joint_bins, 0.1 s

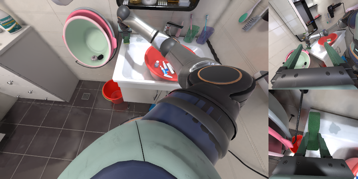R joints 62 39 -44 69 -148 84 50, 639 -423 143, 45 -33 -83, -59 -80 0, 30. L joints 38 33 9 130 -68 78 -34, 330 108 434, 14 -99 -7, -91 -11 -39, 80. Torso joints 262. Camera 90 -42 539, 37 -31 -87, -64 -77 0

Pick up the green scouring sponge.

123 137 122 148 130 139 151 87 127 128 128 128 128 128 127 255 129
